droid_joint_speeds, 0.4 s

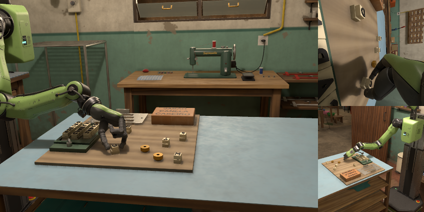R joints 17 28 89 -56 -27, 599 -444 35, 19 -69 -69, 96 26 0, 15, tips 14 26 125, 15 68 125, 6 44 74, -10 40 66. Torso joints 684. Base. Camera 821 -1308 407, -9 96 -27, 100 8 -3

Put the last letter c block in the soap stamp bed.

[0.00, 0.00, 0.00, 0.00, 0.00, 0.96, 0.001, 0.022, 0.000, 0.001, -0.018, 0.000, 0.000, 0.000, 0.000, 0.000, 0.000, 0.000, 0.000, 0.000, 0.000, 0.000]
